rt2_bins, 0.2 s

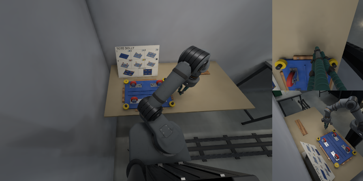R 420 -253 68, 1 -1 -100, -71 -70 0, 19. Base. Camera 11 164 732, 56 -4 -83, -6 -100 0

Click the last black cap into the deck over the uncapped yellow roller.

0 135 146 155 127 128 128 255 128 128 128
